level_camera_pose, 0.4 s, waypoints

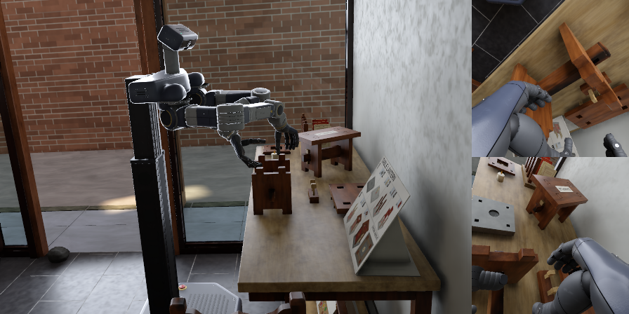R 171 516 1885, -5 99 10, 60 -5 80, 62, tips 15 8 125, 21 85 126, 4 85 125, -13 86 122, -28 88 109. L 75 527 1881, 97 17 -18, 20 -97 14, 86, tips 15 4 124, 21 -97 126, 4 -97 125, -12 -98 121, -27 -95 107. Base. Camera 1565, -2 28 96, 100 6 0
R543629721495599510560495580062t500500500i500500500m500500500r500500500l500500500 L519632720597517482520403514086t500500500i500500500m500500500r500500500l500500500 B500500500

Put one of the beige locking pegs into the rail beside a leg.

R551628708496598518588495547062t501499500 L522631721589546497543419541086t500500501r500499500l500497499 B500501500
